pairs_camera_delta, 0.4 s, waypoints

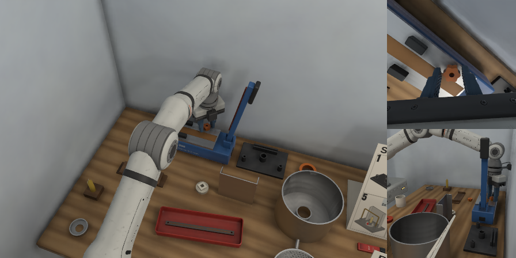R 48 -10 1263, 0 64 77, 91 -32 26, 35. Camera 1062, -1 -64 -77

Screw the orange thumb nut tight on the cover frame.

position x=+0 y=-1 z=+0 rotation rx=-0.2 ry=-14.1 rz=-17.6
